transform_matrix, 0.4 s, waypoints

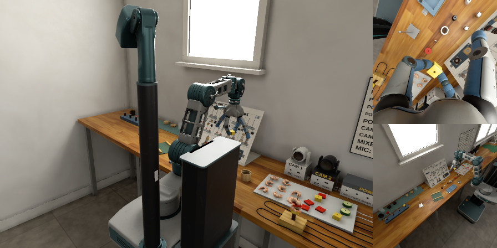R 70 -553 1099, 0 0 -100, -17 -98 0, 24, tips 0 -23 157, 109 0 150, 0 20 157, -107 0 150. Base. Camera -506 552 1558, 60 -73 -33, -77 -64 2
matrix: 0.985 -0.174 0.000 0.070 -0.174 -0.985 -0.004 -0.553 0.001 0.004 -1.000 1.099; gripper: 0.024; thumb: 0.000 -0.023 0.157; index: 0.109 0.000 0.150; middle: 0.000 0.020 0.157; ring: -0.107 0.000 0.150
base: 0.000 0.000 0.000

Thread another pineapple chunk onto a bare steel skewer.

matrix: 0.985 -0.174 0.000 0.070 -0.174 -0.985 -0.004 -0.553 0.000 0.004 -1.000 1.099; gripper: 0.009; thumb: 0.000 -0.019 0.155; index: 0.108 0.000 0.150; middle: 0.000 0.014 0.155; ring: -0.107 0.000 0.151
base: 0.111 -0.001 -0.014
